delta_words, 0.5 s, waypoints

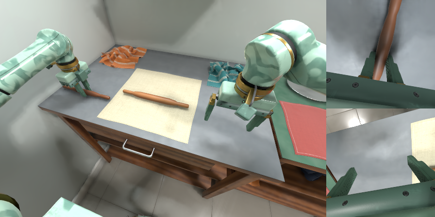R 192 316 216, 0 100 0, -95 0 31, 110. L -347 394 430, 0 100 0, 32 0 95, 23. Base. Head 18 50. Camera 1189, 0 77 64, 100 0 0

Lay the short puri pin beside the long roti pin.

R right 0 L right 8 up 16 near 3 close 23
